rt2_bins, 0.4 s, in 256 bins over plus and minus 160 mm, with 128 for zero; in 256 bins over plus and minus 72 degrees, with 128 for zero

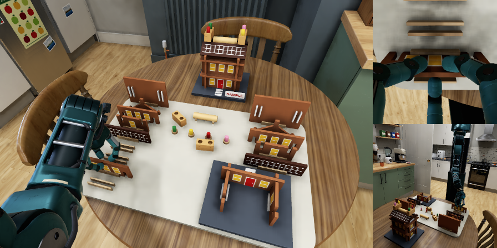R 396 144 76, 0 1 -100, -59 -80 -1, 22, tips 0 -20 152, 17 10 153, -17 10 153. Base. Camera 100 -176 588, 66 15 -74, 17 -98 -5

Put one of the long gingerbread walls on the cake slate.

0 128 128 121 128 128 128 245 128 133 128 125 126 127 131 126 128 128 128 128
